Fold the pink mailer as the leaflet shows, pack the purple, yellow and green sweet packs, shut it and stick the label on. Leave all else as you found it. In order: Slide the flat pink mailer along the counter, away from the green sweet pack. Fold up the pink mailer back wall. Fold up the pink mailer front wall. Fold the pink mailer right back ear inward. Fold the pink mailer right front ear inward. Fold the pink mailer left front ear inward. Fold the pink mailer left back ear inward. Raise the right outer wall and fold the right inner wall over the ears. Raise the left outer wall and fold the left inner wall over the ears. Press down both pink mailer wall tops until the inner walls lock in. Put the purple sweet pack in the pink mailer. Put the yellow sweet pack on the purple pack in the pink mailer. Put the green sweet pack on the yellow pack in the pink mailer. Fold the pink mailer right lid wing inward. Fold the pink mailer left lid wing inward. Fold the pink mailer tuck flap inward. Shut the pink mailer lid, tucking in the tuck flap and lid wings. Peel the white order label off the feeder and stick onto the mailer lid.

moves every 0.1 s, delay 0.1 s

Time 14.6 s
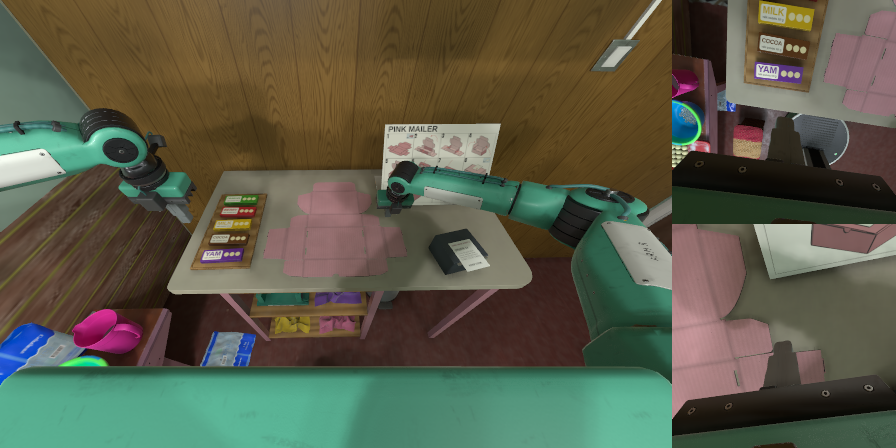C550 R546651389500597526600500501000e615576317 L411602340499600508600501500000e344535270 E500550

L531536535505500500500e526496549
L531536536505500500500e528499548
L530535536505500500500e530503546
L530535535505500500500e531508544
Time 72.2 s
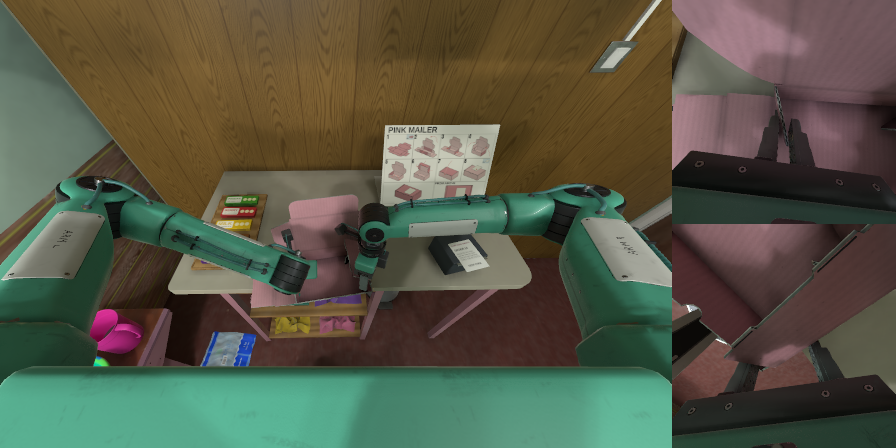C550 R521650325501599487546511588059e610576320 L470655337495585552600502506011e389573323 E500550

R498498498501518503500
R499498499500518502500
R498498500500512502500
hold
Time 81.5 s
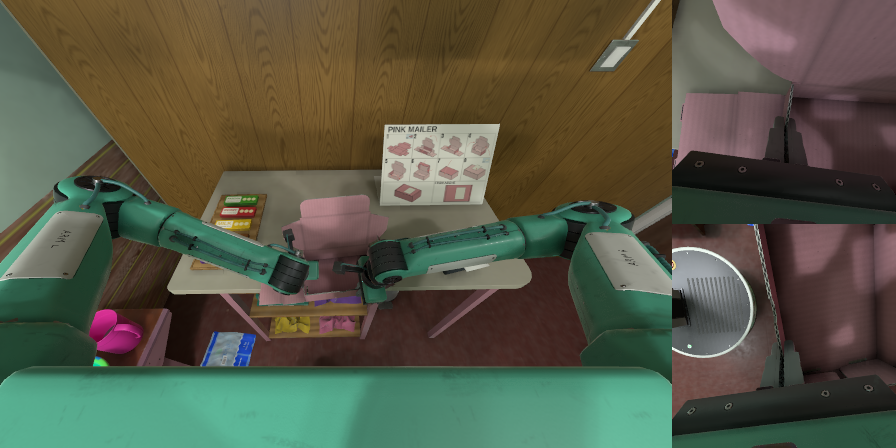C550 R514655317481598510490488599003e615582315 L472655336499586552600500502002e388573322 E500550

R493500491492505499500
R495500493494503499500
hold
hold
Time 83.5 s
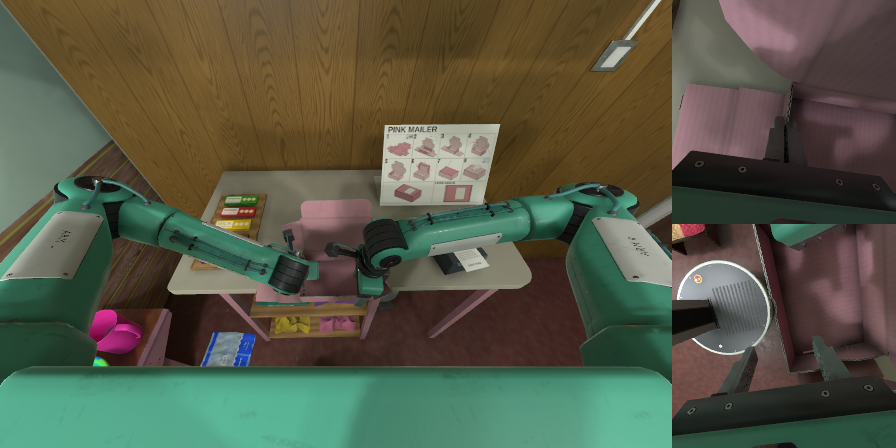C550 R512636312485599503504498600068e612573319 L472655336499586552600500502002e388573322 E500550

R531481491493527508500
R533487492492528509500
R532489493492529510500
R530490494492529510500
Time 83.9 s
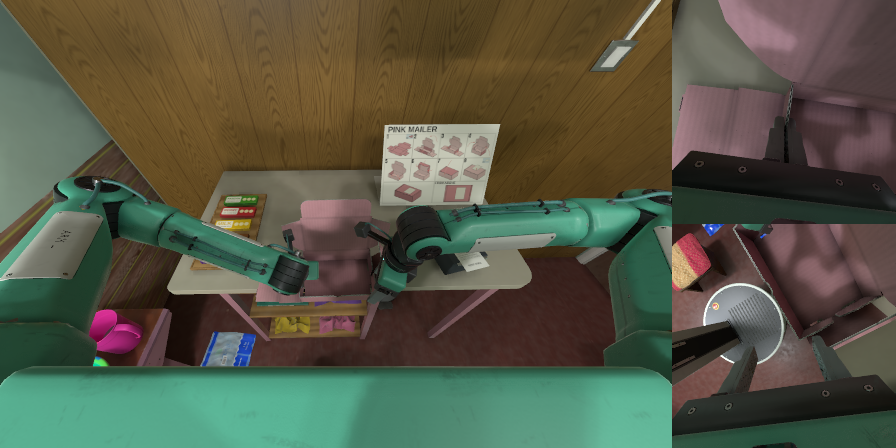C550 R523627309476597501537508592068e629570307 L472655336499586552600500502002e388573322 E500550

R526496498492527511500
R522503504491526512500
R518509510490525514500
R515513514490525516500e521499458
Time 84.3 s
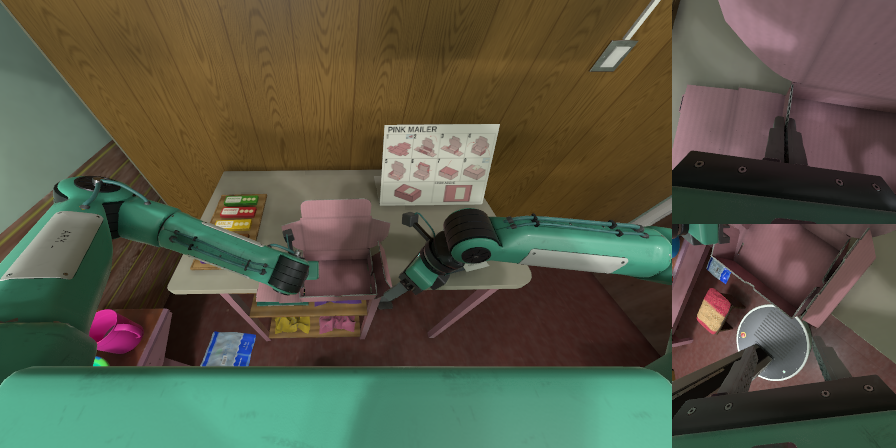C550 R534625309461592502567527569068e645570285 L472655336499586552600500502002e388573323 E500550

R514514516491525516500
R514514516491525516500
R514514516491524516500
R514514516491524516500
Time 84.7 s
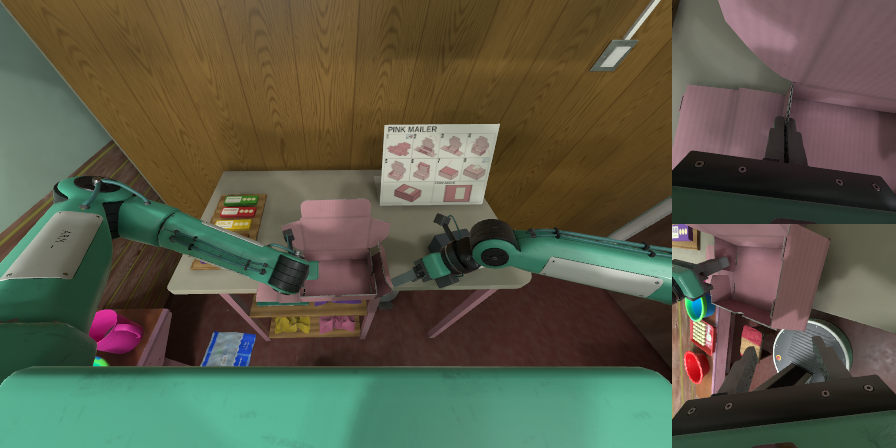C550 R541631315442581508577552536068e653570268 L472655336499586552600500502002e388573322 E500550

R510517515491522516500
R504521512492518515500
R493524507496511512500
R486524502499504508500
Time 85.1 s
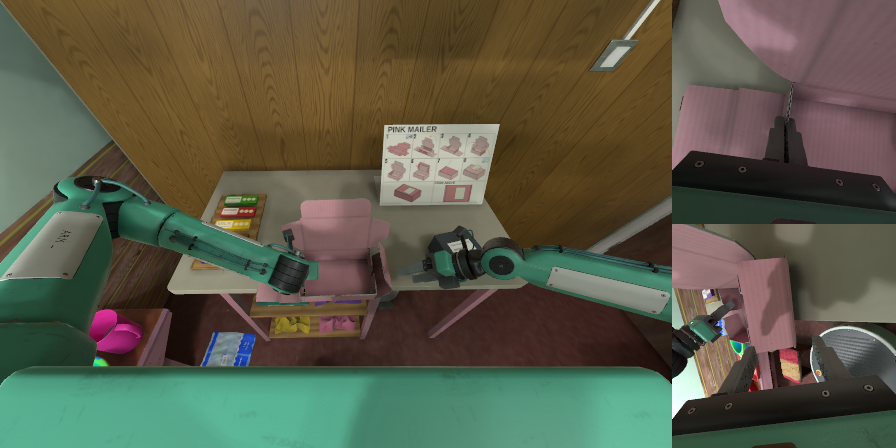C550 R545638322429568518570571505068e655571261 L472655336499586552600500502002e388573323 E500550

R488515498
R495505498
hold
R499499498500500500500
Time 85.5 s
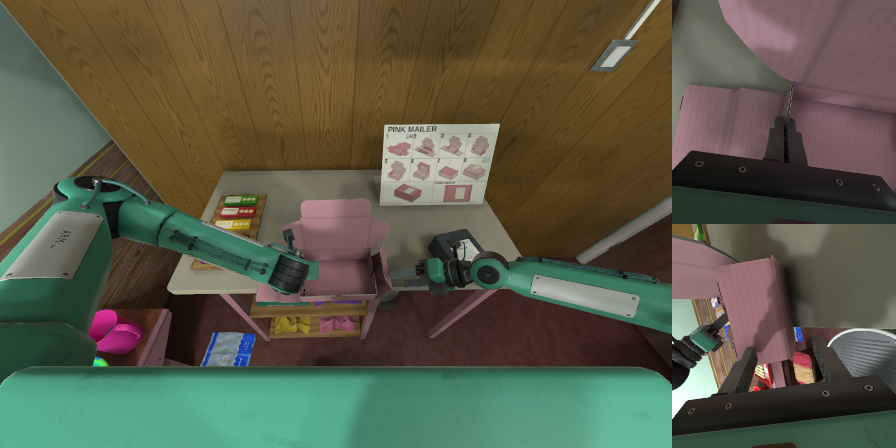C550 R542645322425563520564576502068e654576263 L472655336499586552600500502002e388573322 E500550

hold
hold
R491501499499499499500
R482503499498497497500
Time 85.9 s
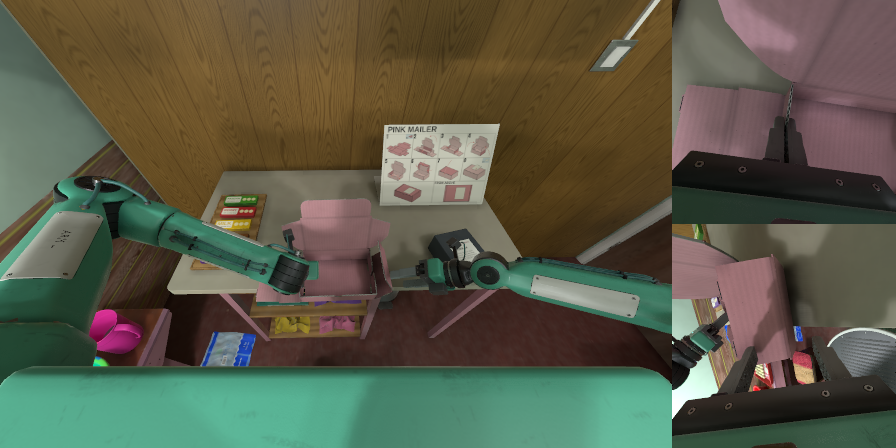C550 R542645322425563520564577502068e654576263 L472655336499586552600500502002e388573322 E500550

R476501499496495495500e487508530
R475497498494493492500
R477496498493492489500
R480497498493493488500
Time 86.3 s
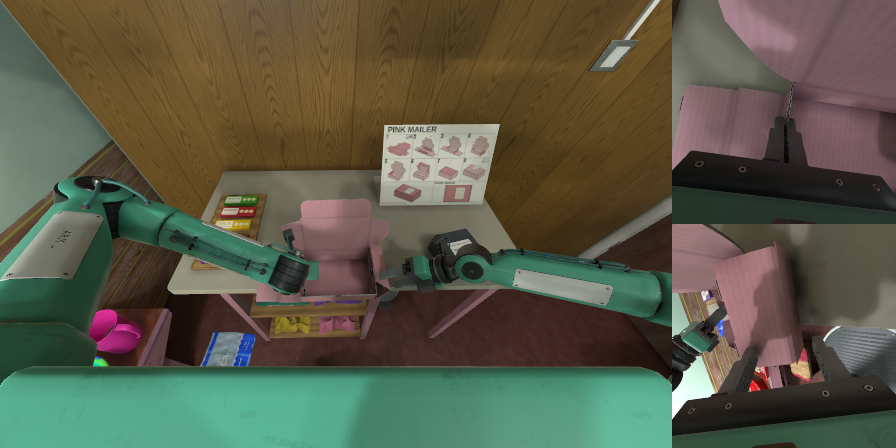C550 R534646322428568511569572502068e650579273 L472655336499586552600500502002e388573322 E500550

R483498498494494486500
R486499498494494486500
R488500498495495485500
R490501499496497485500
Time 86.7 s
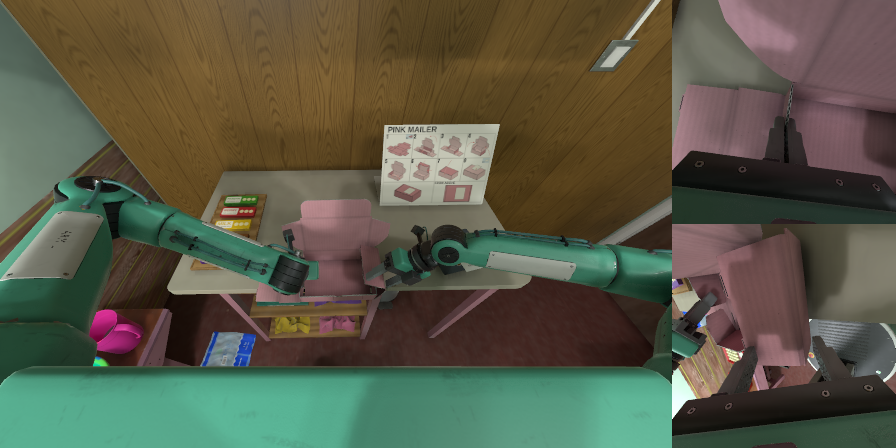C550 R527645322442581498581558503068e642580287 L472655336499586552600500502002e388573322 E500550

R494500499498498490500
hold
hold
hold
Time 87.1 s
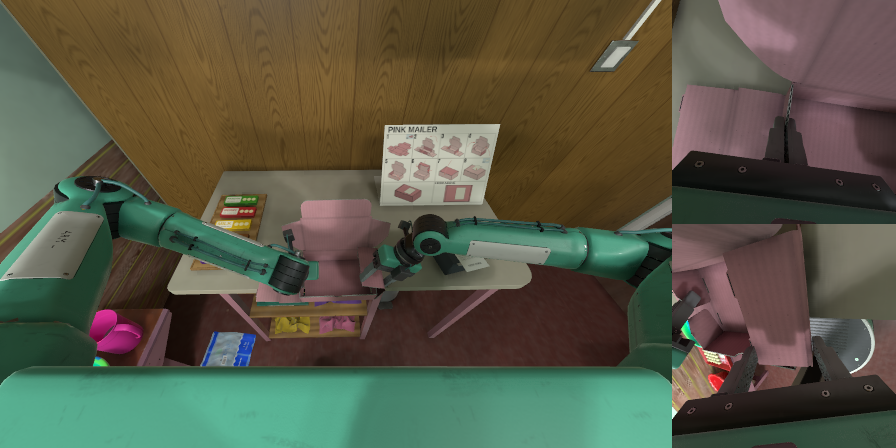C550 R524646322454588493588547504068e636580296 L472655336499586552600500502002e388573322 E500550

hold
R498501498500501504480
R496501498500501509500
R495501498500501509500
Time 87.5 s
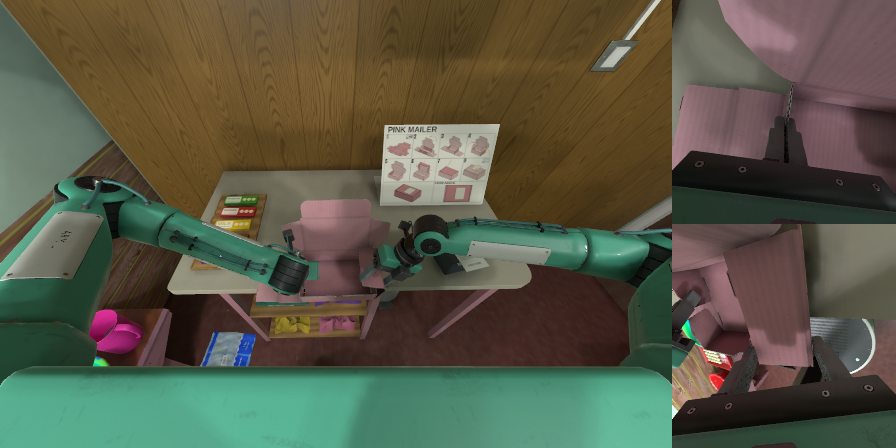C550 R524646322452587493587548503067e636580295 L472655336499586552600500502002e388573322 E500550

R494499499500500507500
R494498499500500504500
hold
R498499500
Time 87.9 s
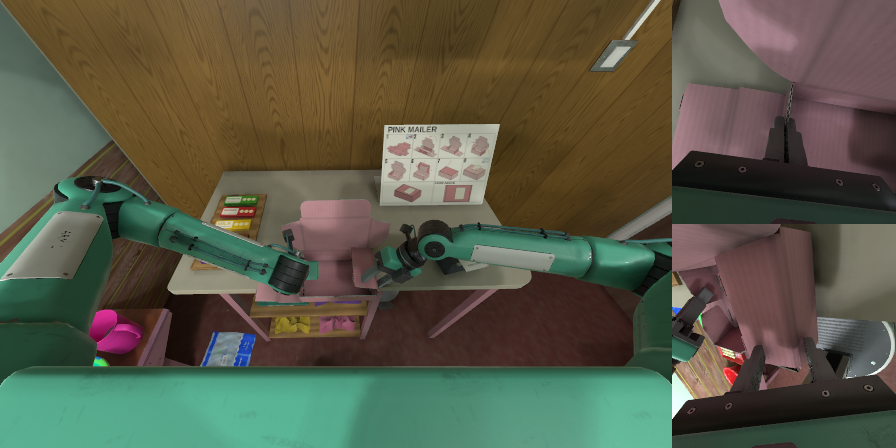C550 R522646321443582493582557503048e638582292 L472655336499586552600500503002e388573322 E500550

hold
R499500499500500499500
R497502498500500493500
R496505498500500486500
R496508499501500482500
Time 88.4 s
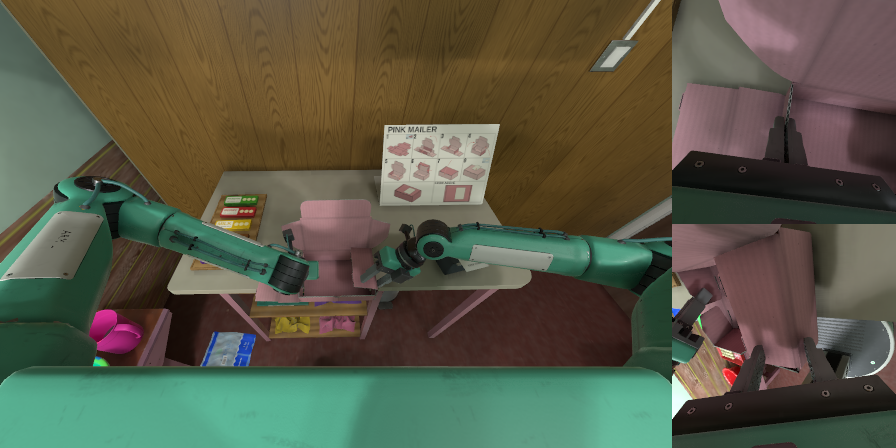C550 R522647321446584493584554502048e636582294 L472655336499586552600500503002e388573322 E500550

R497510499501500481500e473496531
R498511499501500481500
R499511499501500482500
R499508499500500488500
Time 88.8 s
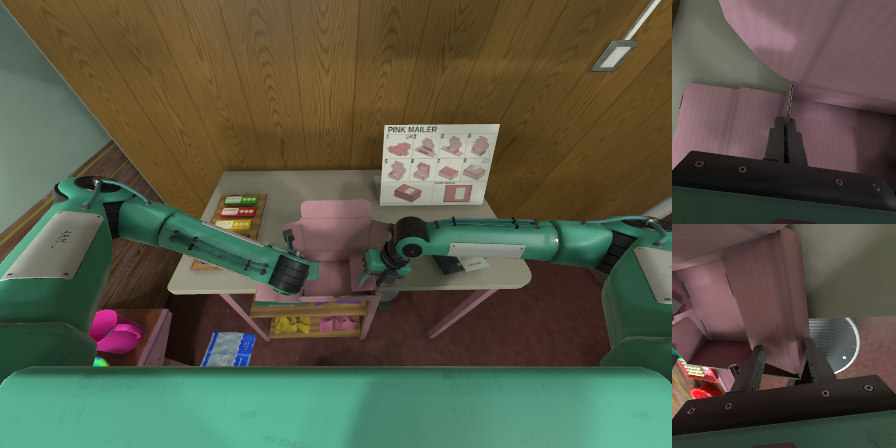C550 R521650321470595494595531502048e626581306 L472655336499586552600500502002e388573322 E500550

hold
hold
hold
R501504499501500495500
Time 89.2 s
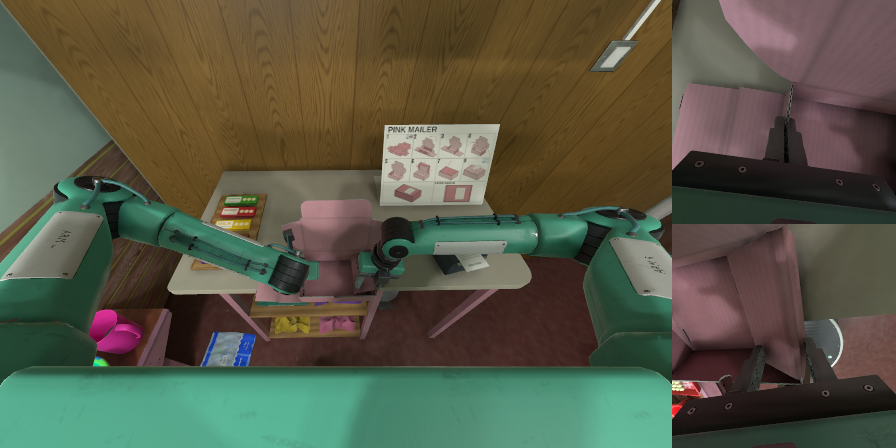C550 R521652321480598494598520502048e621581310 L472655336499586552600500502002e388573322 E500550

R502509498501499489500
R504511498500499487500
R506512499500500487500
R506508499
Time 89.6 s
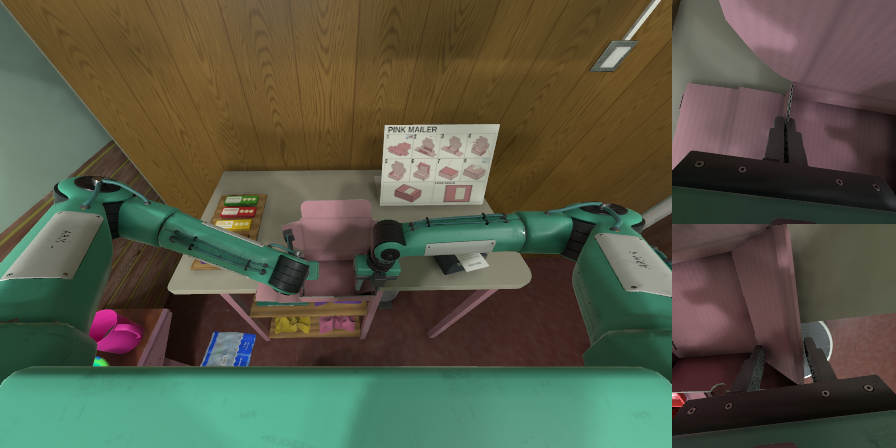C550 R521655321491599495600509503049e616581314 L472655336499586552600500502002e388573322 E500550

R504505499500500496500
hold
hold
hold
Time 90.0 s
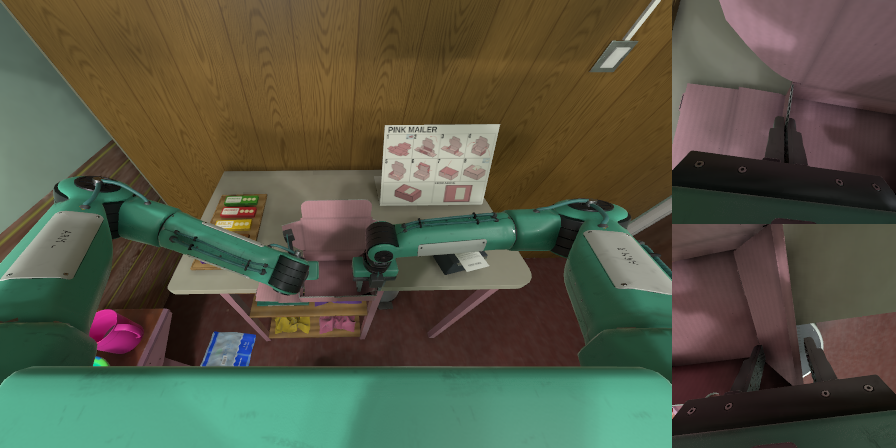C550 R522656321497600495600503503049e614581316 L472655336499586552600500502002e388573322 E500550

hold
hold
hold
hold
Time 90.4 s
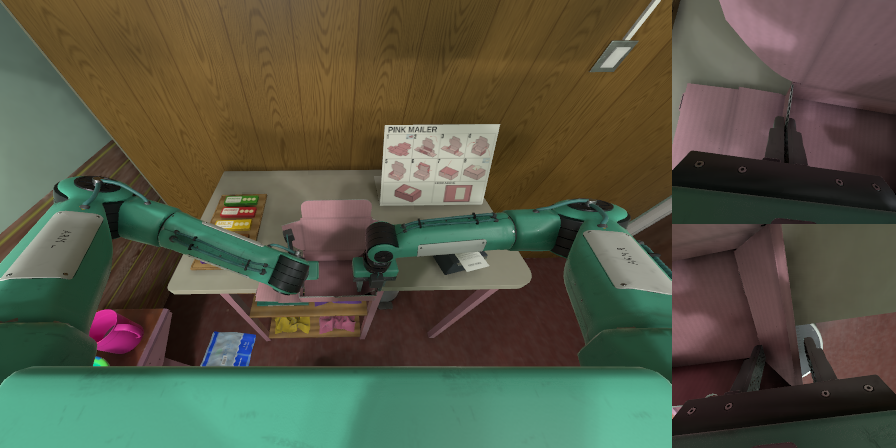C550 R522656321498600495600503503048e614581316 L472655336499586552600500502002e388573322 E500550

hold
R504504499500500498500
R506506499500500497500
R505505499
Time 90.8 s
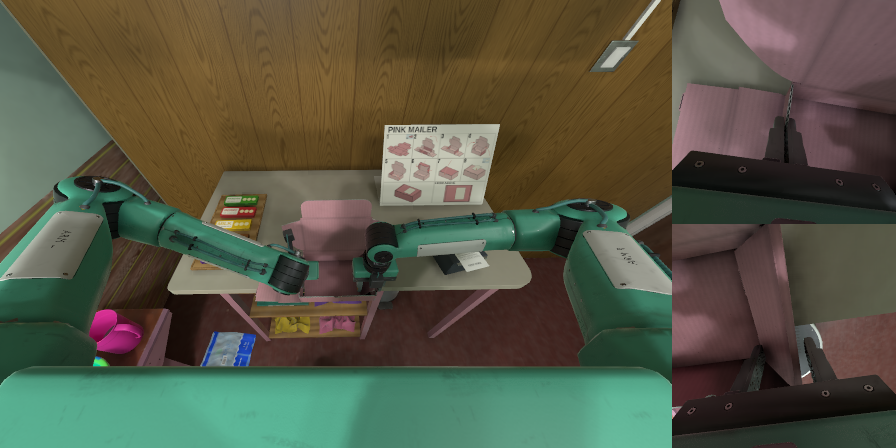C550 R523657321499600495600501503049e613582316 L472655336499586552600500502002e388573322 E500550

hold
hold
hold
R506504499
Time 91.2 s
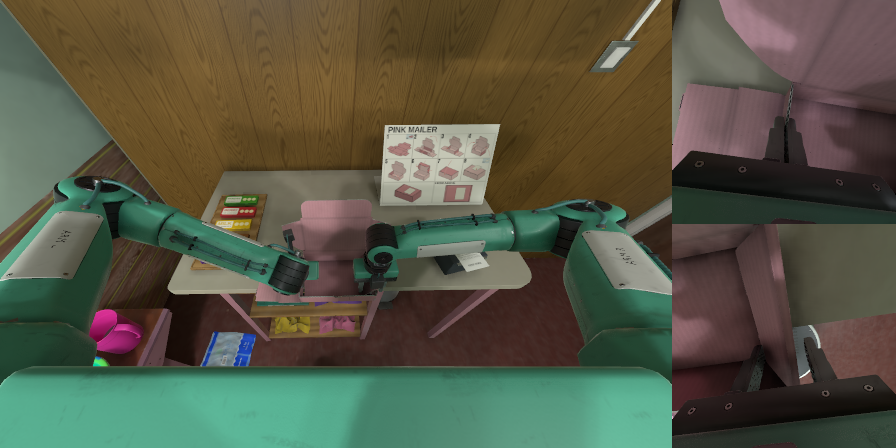C550 R524658321499600495600501503049e614582316 L472655336499586552600500502002e388573322 E500550

R508505499
R507505499
hold
hold
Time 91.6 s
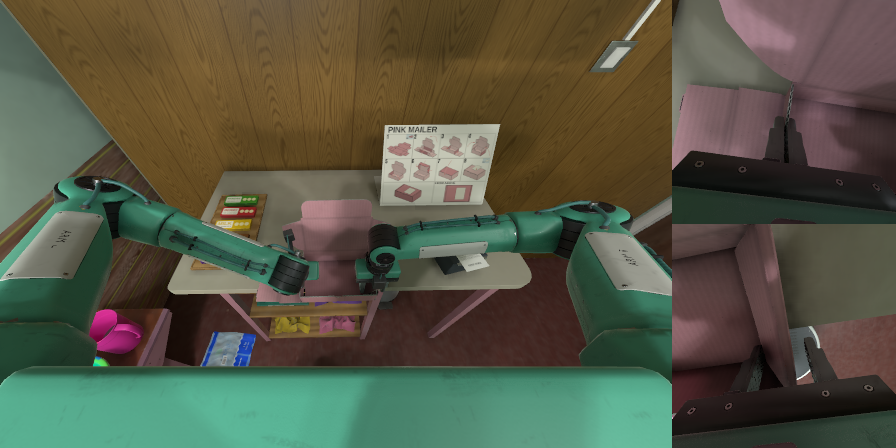C550 R525658321499600495600501503049e615582315 L472655336500586552600500502002e388573323 E500550

hold
R502503499500501497460
R502503499500501496460
R503502498499500497465
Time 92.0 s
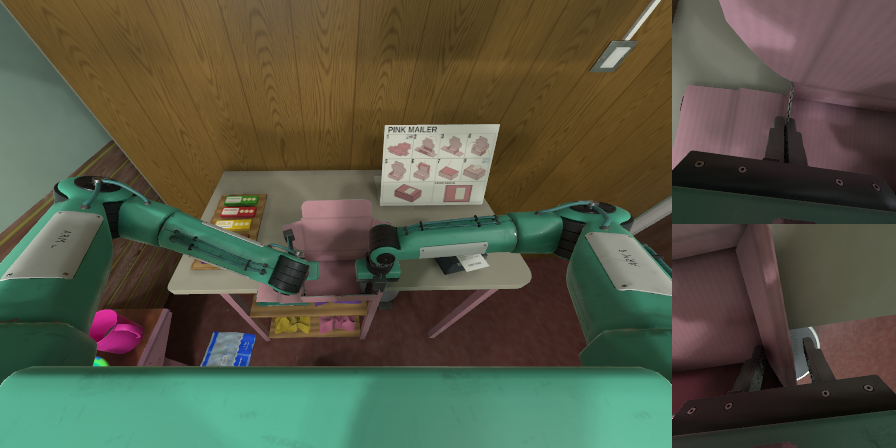C550 R525659322500600496600500503035e614582315 L473655336500586551600499501002e388573323 E500550

R502502498
L499500500
hold
hold
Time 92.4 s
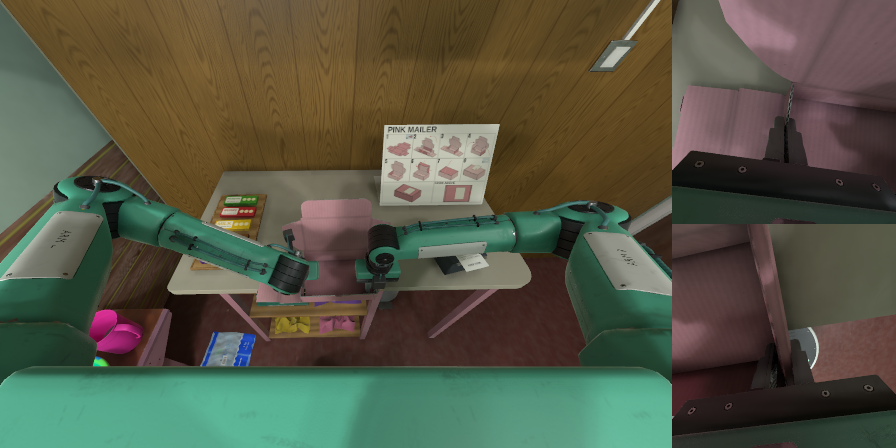C550 R525659321500600495600500503016e614582315 L472655336499586551600500502002e388573322 E500550

hold
hold
hold
hold
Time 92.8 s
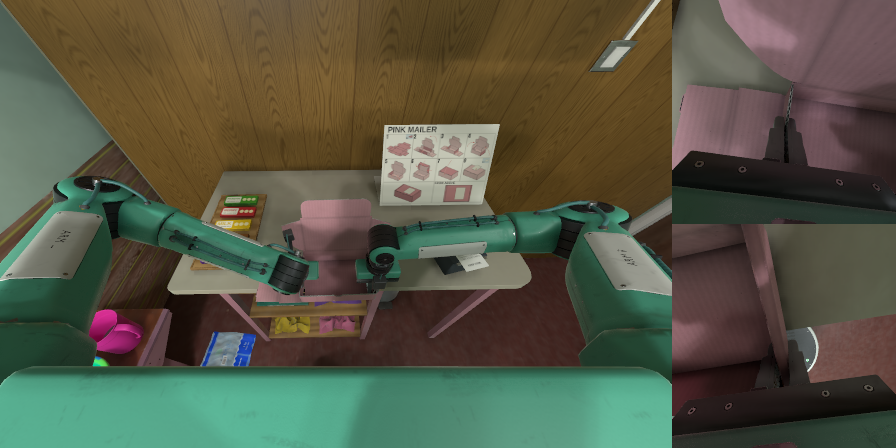C550 R525659321501600495600499503009e614582315 L472655336499586551600500503002e388573322 E500550

hold
L500500499501500500540
L500500499501500500540
L500500500501500500540
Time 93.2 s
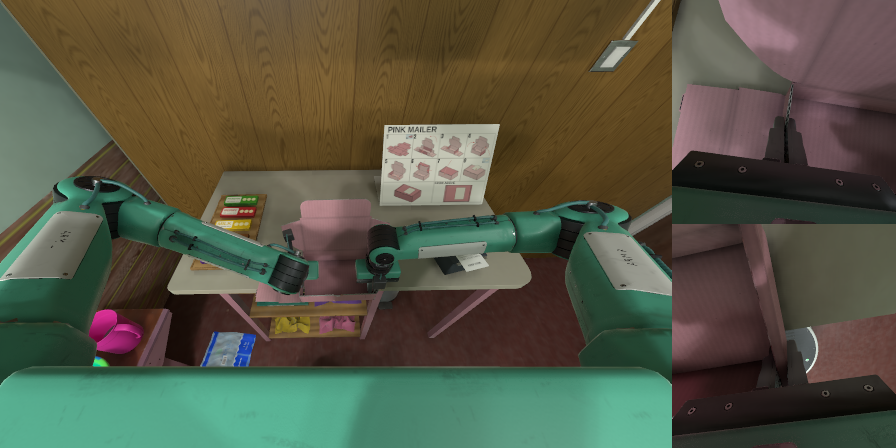C550 R525659321501600495600499503008e614582315 L472655336499586552600500503007e388573322 E500550

L500499500500500500535
hold
hold
L500495499
